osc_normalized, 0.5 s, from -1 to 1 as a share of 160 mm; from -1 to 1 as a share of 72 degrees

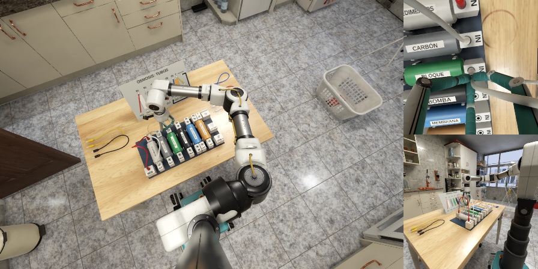R 528 -33 119, 0 0 -100, 79 -62 0, 3, tips 0 -6 201, 9 5 200, -7 4 201. Base. Camera 46 -30 1122, 32 -16 -93, -44 -90 0

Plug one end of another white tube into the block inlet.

[0.000, -0.002, -0.004, 0.000, 0.000, 0.000, -0.20, 0.000, 0.311, -0.220, -0.372, -0.217, -0.325, 0.382, -0.221, -0.336, 0.000, 0.000, 0.000]
